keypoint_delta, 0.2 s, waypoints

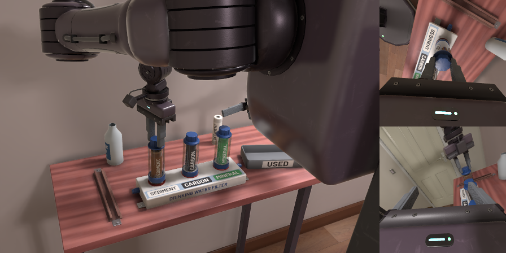R 154 448 884, -83 7 -55, -49 37 79, 110. L -75 515 841, 0 100 -1, -68 0 73, 32. Base. Camera 696, 2 49 87, 100 -4 0

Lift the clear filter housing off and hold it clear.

R500500500501500499501500499 L500500499518500471484501533 B500500500
